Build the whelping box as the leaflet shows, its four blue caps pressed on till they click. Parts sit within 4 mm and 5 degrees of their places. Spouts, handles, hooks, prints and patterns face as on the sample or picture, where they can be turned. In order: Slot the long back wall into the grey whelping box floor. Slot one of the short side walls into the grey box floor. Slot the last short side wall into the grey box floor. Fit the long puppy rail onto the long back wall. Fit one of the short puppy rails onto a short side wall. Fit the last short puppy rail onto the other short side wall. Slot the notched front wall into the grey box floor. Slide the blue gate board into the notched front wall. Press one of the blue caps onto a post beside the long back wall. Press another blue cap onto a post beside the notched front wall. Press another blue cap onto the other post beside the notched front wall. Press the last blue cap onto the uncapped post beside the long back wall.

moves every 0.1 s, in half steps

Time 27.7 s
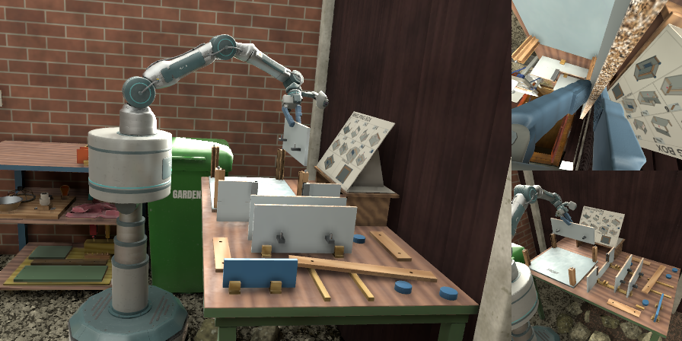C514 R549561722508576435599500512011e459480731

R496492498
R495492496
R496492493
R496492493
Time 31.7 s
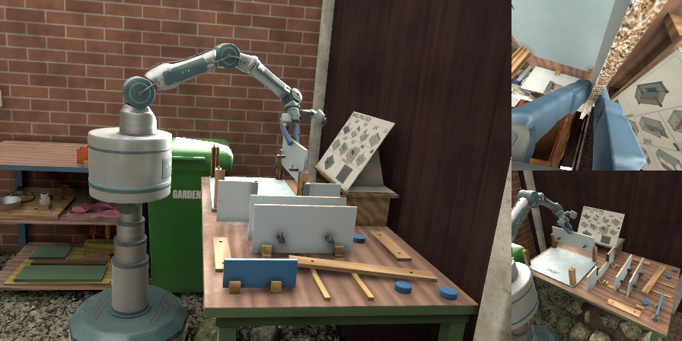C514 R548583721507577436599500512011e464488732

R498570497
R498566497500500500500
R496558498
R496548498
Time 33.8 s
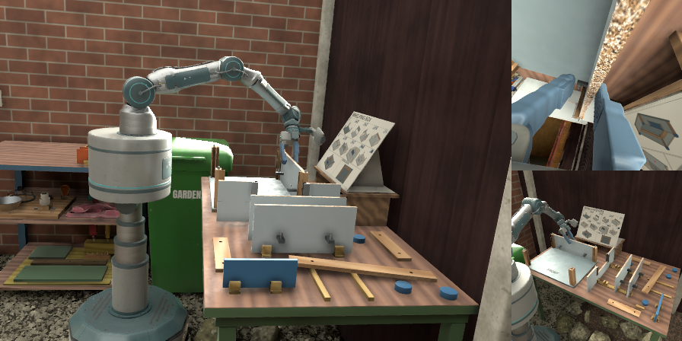C514 R549603721507577437599501512036e468501733

R503438491
R501432480504496502500
R498440463507490507500
R493458442512484511500
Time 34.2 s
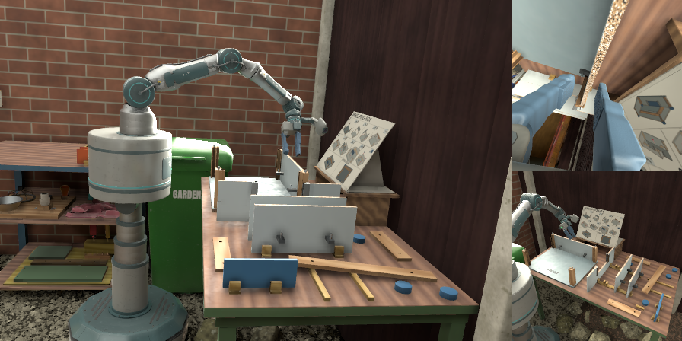C514 R550591718508579439599503516036e466492729

R490476426517480515500
R488490412520476516500
R486498406520472516500
R484502403520470513500
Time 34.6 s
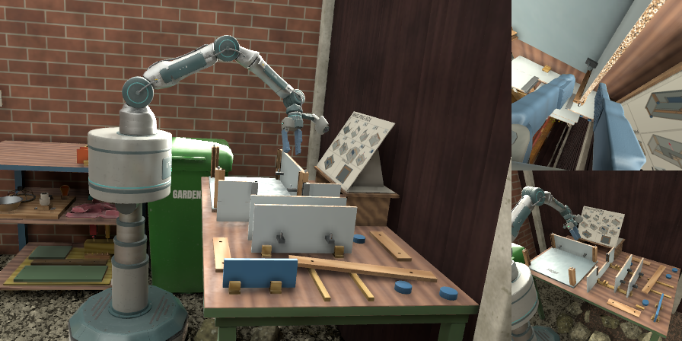C514 R548588701508587451594510533036e464480716

R486500402519468511500
R488500401520468509500
R488500401519468507500
R488500401518466505500
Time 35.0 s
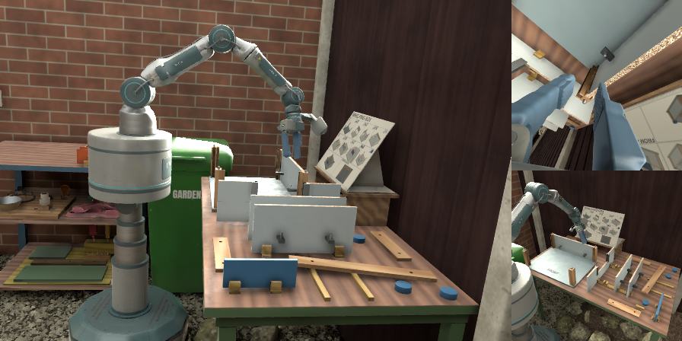C514 R546589681511593466583510555036e460472701

R486500402516466502500
R488500405513466498500
R488500408512468497500
R491500413509468496500
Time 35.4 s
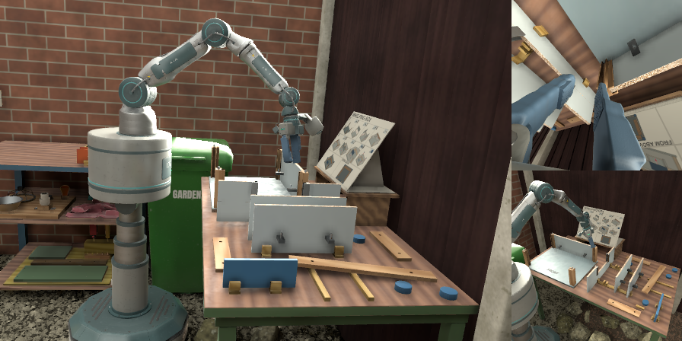C514 R544590661518596480567503574036e457469686

R490502416508470495500
R491502420507472493500
R491502424506472491500
R492500429503472491500
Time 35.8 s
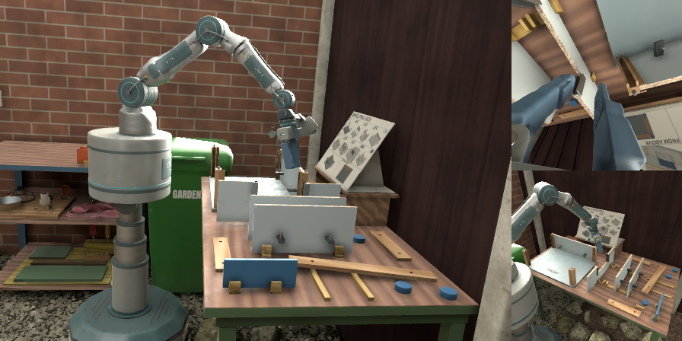C514 R542591644526596490551495586036e454469674

R493500431502474489500
R494500432500476488500
R492500433500476488500
R492500433500476488500
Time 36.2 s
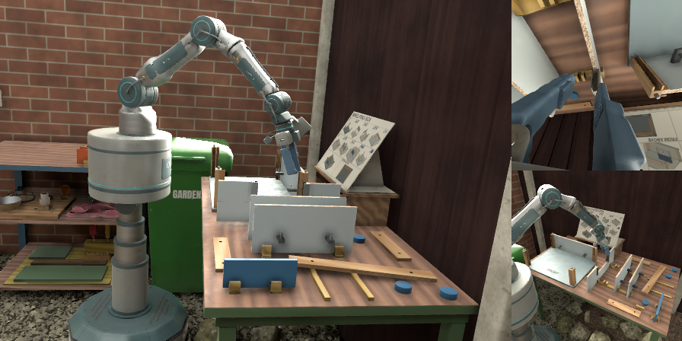C514 R541591631533594496536491593036e451470664

R492500433498476487500
R492500433497476485500
R494498432496478483500
R492500429493478483500
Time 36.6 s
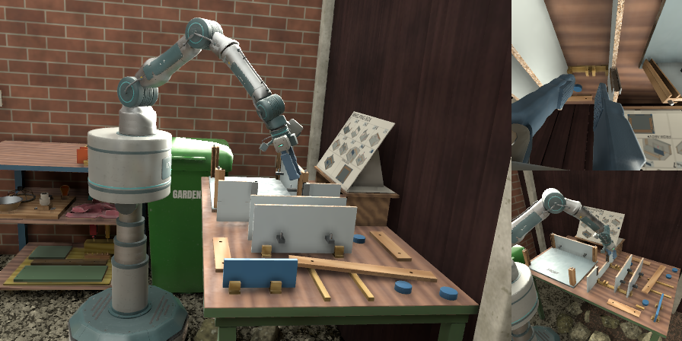C514 R540592615544590502517489598036e448473654

R492502426493476483500
R492500422490474480500
R491500420490476480500
R492502426490478480500
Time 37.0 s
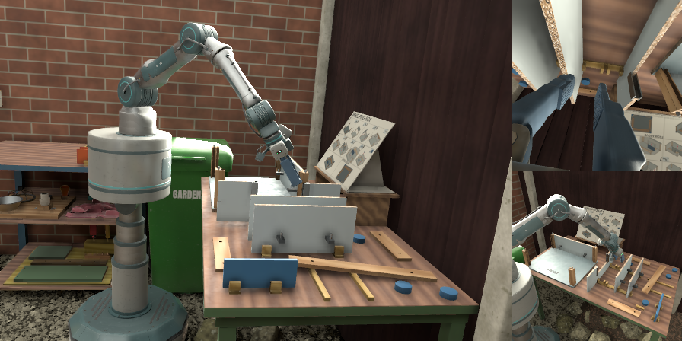C514 R539593599554584506499494600036e445479643

R494504439491482482500
R496504457493488486500
R495502474495492492500
R497498488
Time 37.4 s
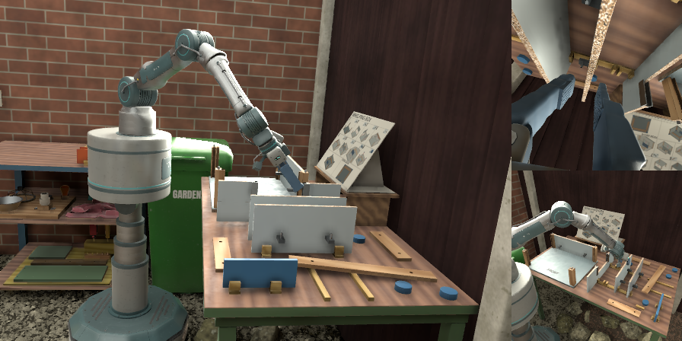C514 R538594589562578508488499599036e443485636

hold
hold
R498498504
R499498503500500500497
R501506502
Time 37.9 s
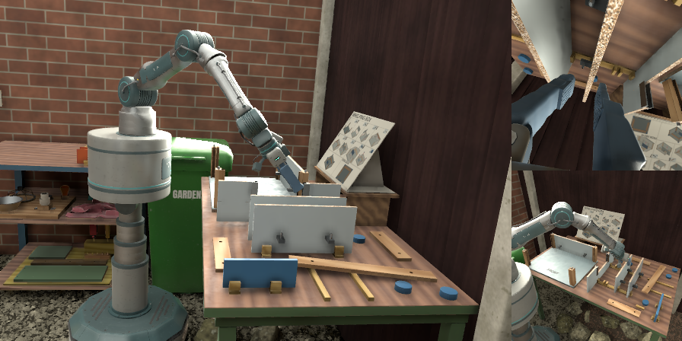C514 R538594588562578508488499599036e443485636

R504516502500500500491
R508532502
R511540502499500498500
R510542501
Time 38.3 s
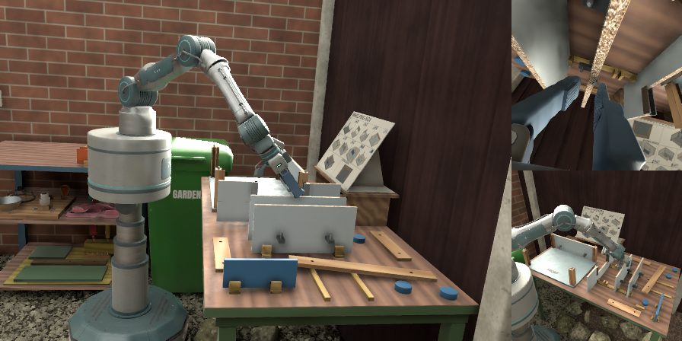C514 R540601588562578508488499599027e445490634

R506534498499500498494
R502522496
R499512496
R498500497
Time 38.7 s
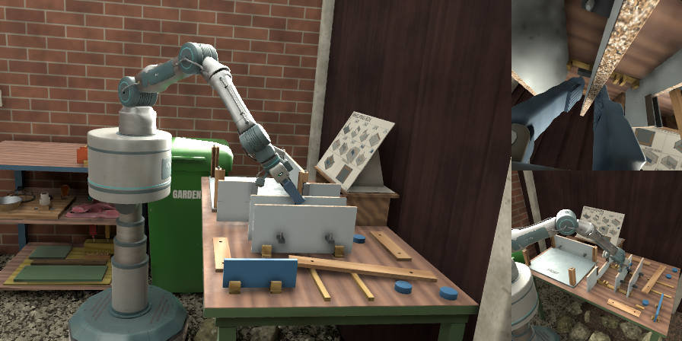C514 R541606587562578508488500599021e446495633

hold
hold
R497496502500500500479
hold
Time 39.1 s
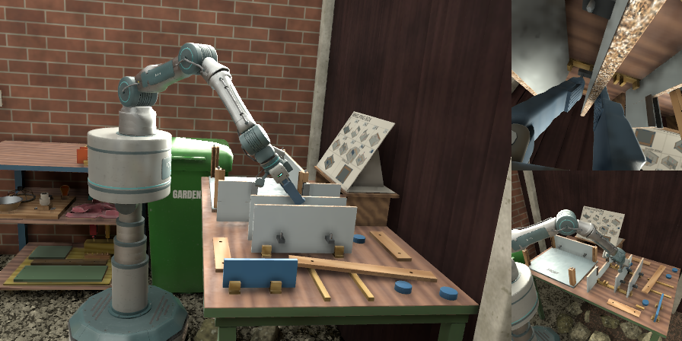C514 R541607587562578508488500599021e446495633

R498498501
R499498503
hold
hold
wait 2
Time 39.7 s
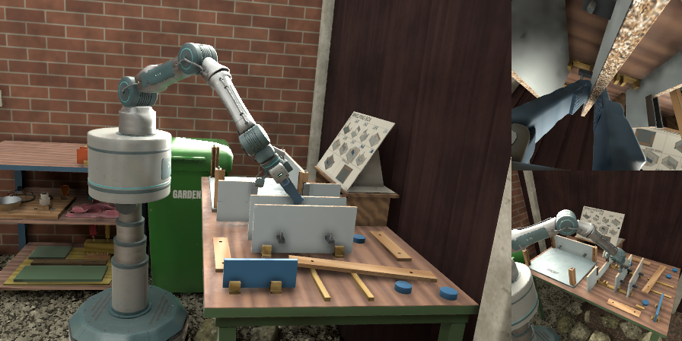C514 R541607586562578508488500599011e446495633

R498492504500500500500
R498484504
R499466503
R498446501
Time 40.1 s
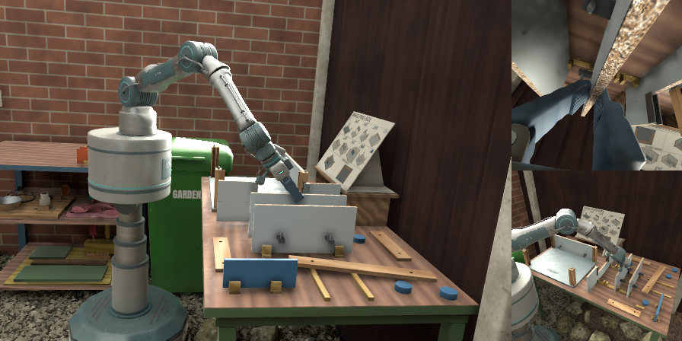C514 R541605587562578508488499599011e446494633

R499426506
R500412514500500500500
R506404532499500503500
R512406547499500506500
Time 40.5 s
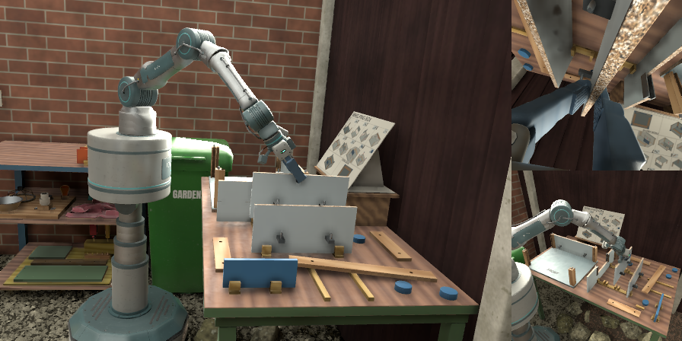C514 R542587591560579508488499599011e443483638

R520412563499500506500
R522418574499500506500
R524420580499498506500
R522422581498498508500
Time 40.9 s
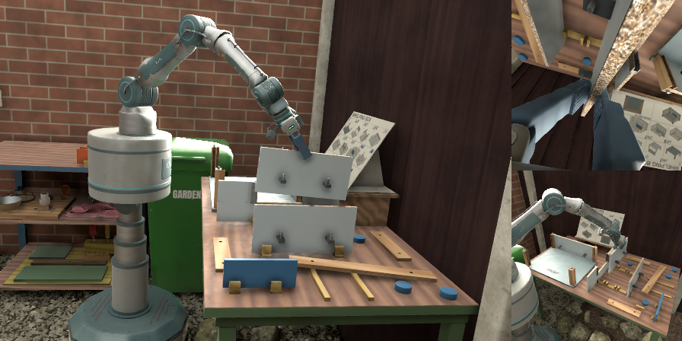C514 R547571605556582507488500599011e443471649

R519422581498500508500
R518424582500500507500
R517426584499498506500
R518432589500498507500
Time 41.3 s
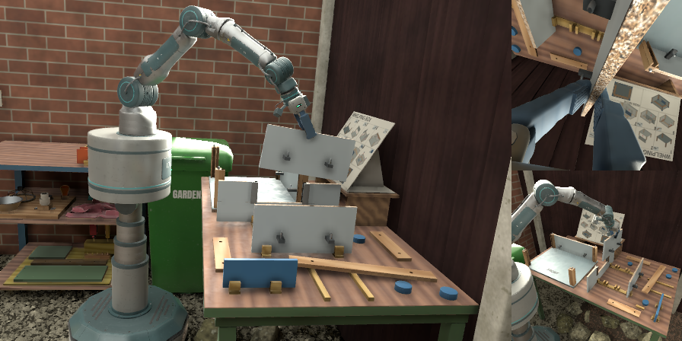C514 R552556622551586506488500599011e442463660

R515442596500500507500
R514454601500500507500
R510466606499498506500
R506474608499498506500
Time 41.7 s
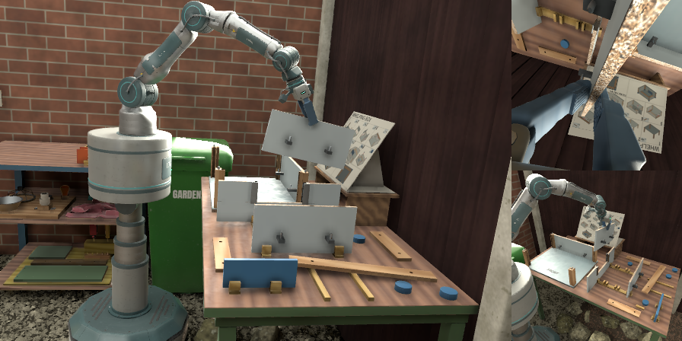C514 R555548642546588506488500599011e441457671

R500480610
R494488611501500504500
R490492612
R486496614499498503500
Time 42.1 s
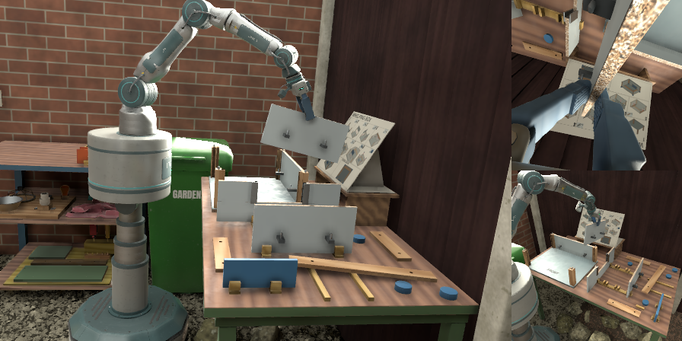C514 R554547662544590505489500599011e439452682

R481496613
R473498613
R469498609
R466500608502500499500
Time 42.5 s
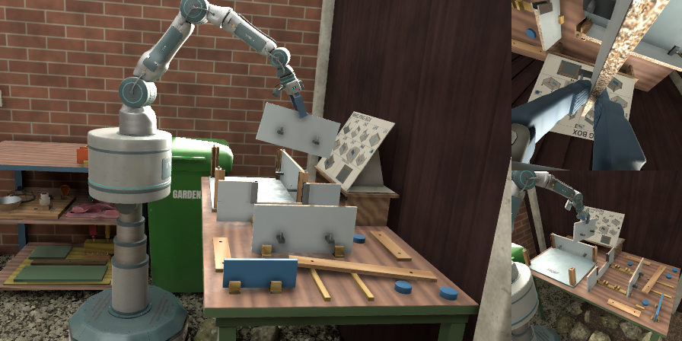C514 R549548688544590505488500599011e435448692

R460504607
R456506605501498497500
R452506603502498496500
R449504600501500494500
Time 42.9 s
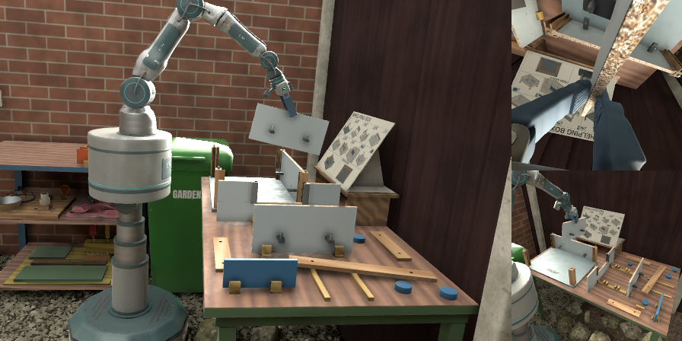C514 R541550710547588506488500599011e429443700

R448504599501500494500
R445504598501498494500
R446504593503498493500
R444504587503500493500
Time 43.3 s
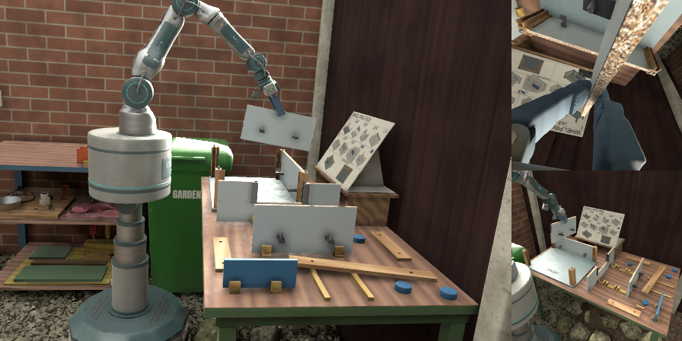C514 R530551729552585506488500599011e421440708

R446504578501500494500
R450502573501500494500
R453502567501500494500
R455502563502500496500
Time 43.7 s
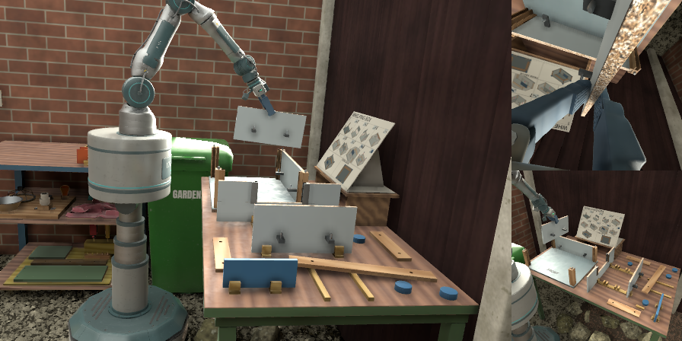C514 R522552743555583506488500599011e416438713

R456502557502500496500
R456502557503500493500
R451502561502500492500
R447504566501500494500
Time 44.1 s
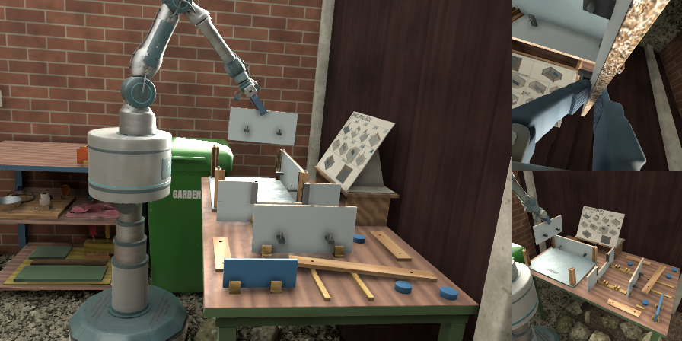C514 R512553757559580507488500599011e412437717

R444504572501498494500
R443506573502498492500
R445510569503498491500
R448516560503500493500
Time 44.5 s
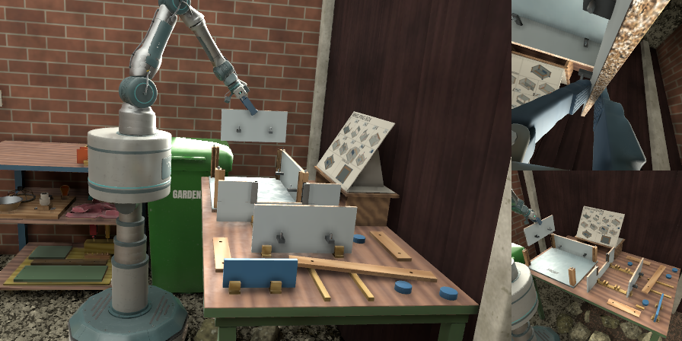C514 R501556773564577508487500599011e408438723

R464520543502500496500
R477520527501500497500
R488516510
R493510500
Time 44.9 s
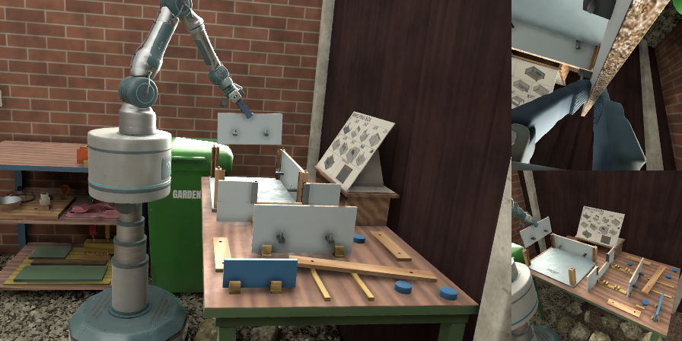C514 R497561778565576508487500599011e409439729

R496502498
hold
hold
hold
R498496497
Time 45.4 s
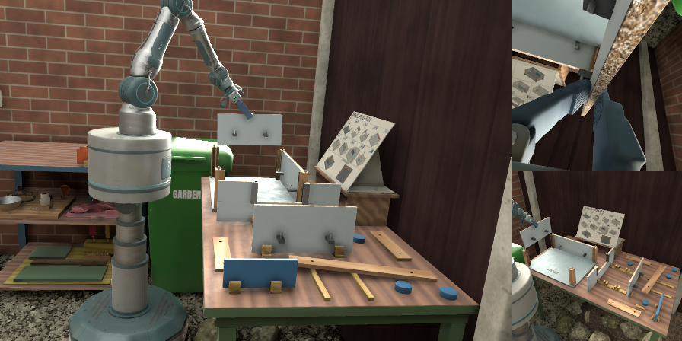C514 R497561778565576508487500599011e409440729

R498500497
R498504497
R499506498
R499508498
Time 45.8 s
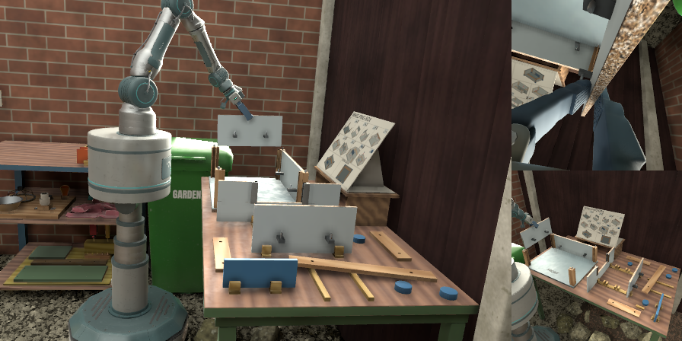C514 R497563778565576508487500599011e410440730

R499508498501500497500
R498506497
R493502497
R491502497
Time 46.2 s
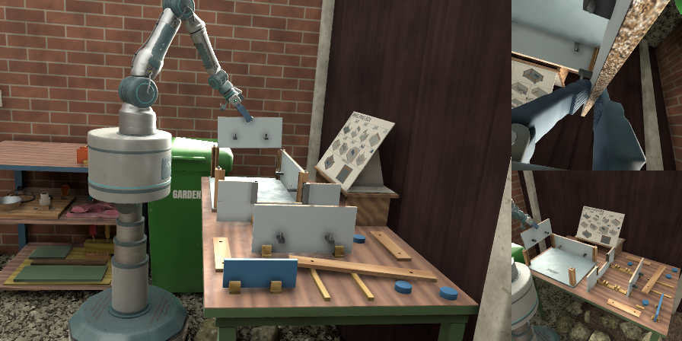C514 R497565778566575509488500599011e411441731

R491500497
R493502497
R495504496
R496506498499500503500
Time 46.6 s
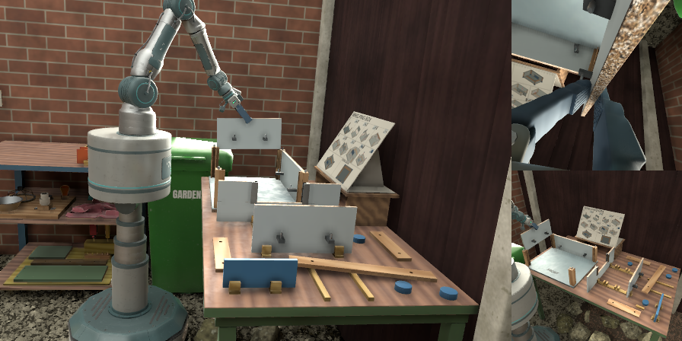C514 R496566778566575509487500599011e412441732

R499506498
R502506499
R503504498499500503500
R503500498
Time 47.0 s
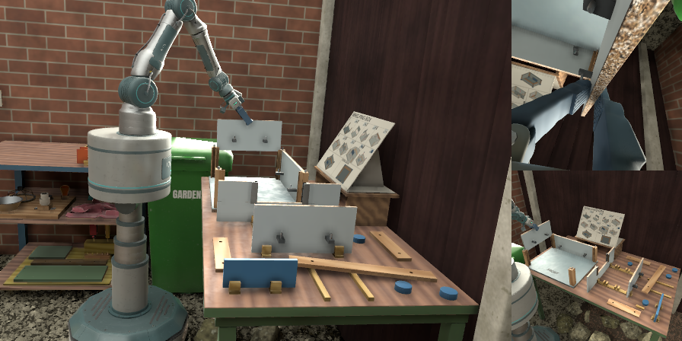C514 R497568778563577508487500599011e413442733

hold
hold
R496496498
R496504498
R497514499
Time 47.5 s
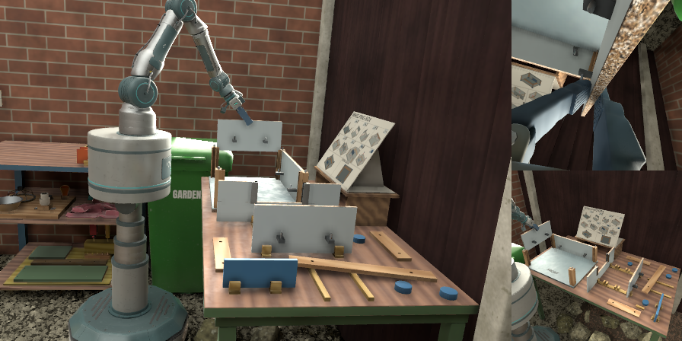C514 R497569778563577508488500599011e414443733

R499530498
R499544498
R499556496
R501564497499500503500
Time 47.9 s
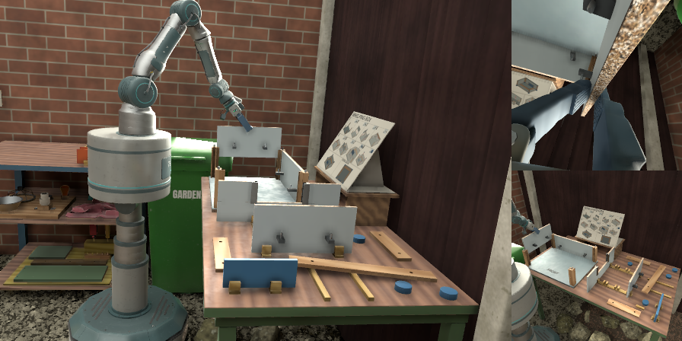C514 R497578778563577508487500599011e419447738

R501568497
R498570497
R498566497
R498560497
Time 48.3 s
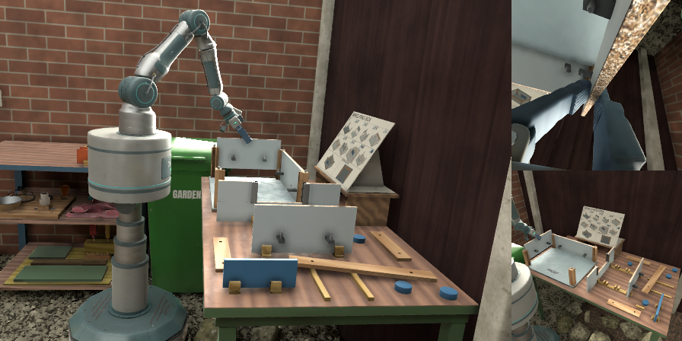C514 R498594778563577508487500599011e428456745

R498548497
R498538497
R496524498
R496514498
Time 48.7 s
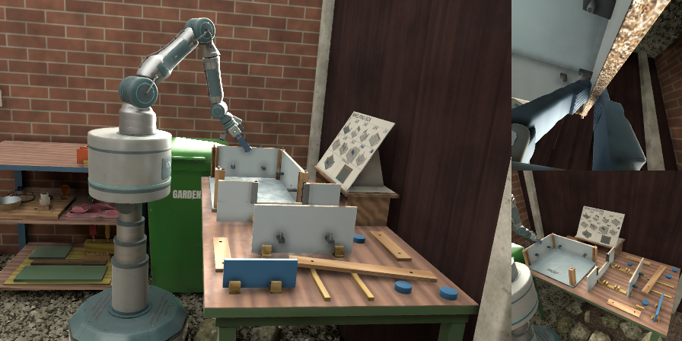C514 R498603778562578508488500599011e433463750

R497504499
hold
R498496497
hold
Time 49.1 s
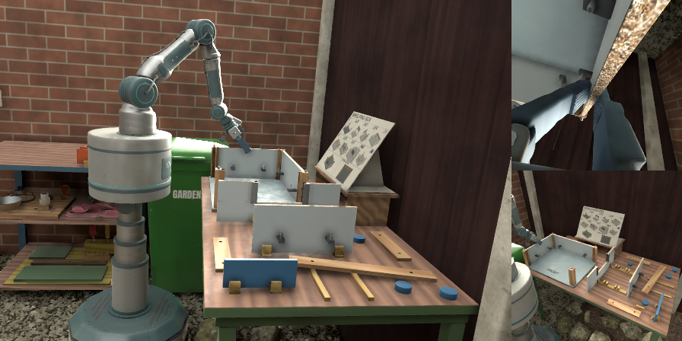C514 R498604778562578508487500599011e433464750

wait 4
R497496499
hold
hold
hold
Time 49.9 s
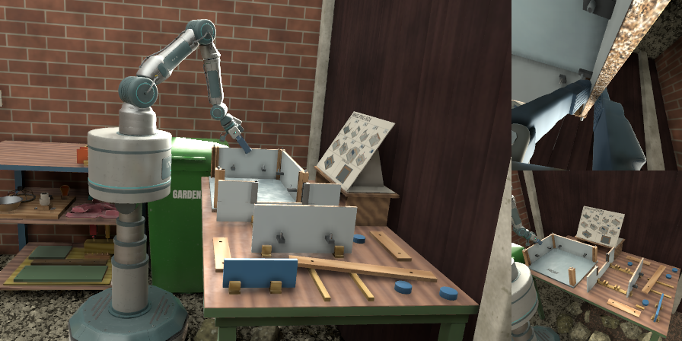C514 R498604778562578508487500599011e433464750

R500498500500500500510
R498498501500500500519
hold
R497498502500500500525
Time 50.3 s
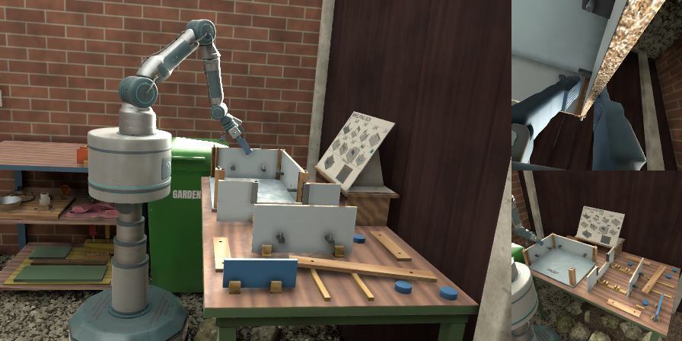C514 R498604778562578508488500599036e433464751

R498498501
hold
hold
hold
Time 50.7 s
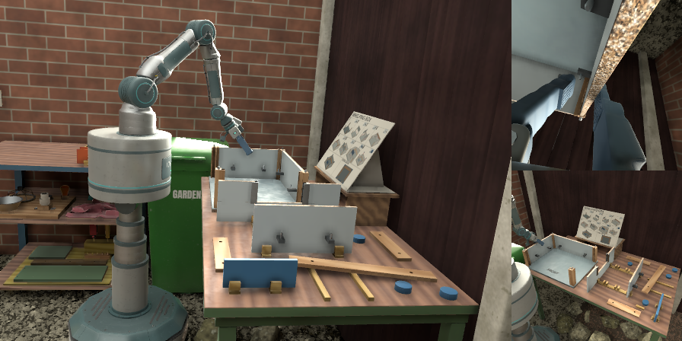C514 R498604779562578508488500599036e433464751

hold
hold
R497486499
R496474501
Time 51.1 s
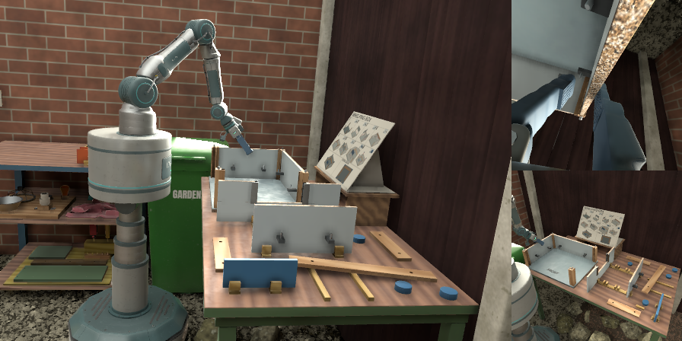C514 R498603779562578508488500599036e433464751

R496456498
R499444491498502501500
R505440471494502502500
R508448447489504502500
